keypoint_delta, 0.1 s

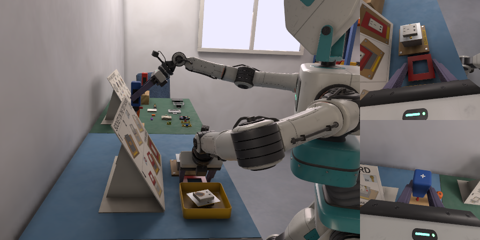R -193 276 1329, -75 66 -5, -7 1 100, 42. L 73 489 977, -6 77 64, 100 0 9, 85. Base. Camera 507, 1 27 96, 100 -4 0

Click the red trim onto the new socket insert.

R501498499499501510500501490 L500500500491499499511499501 B500500500
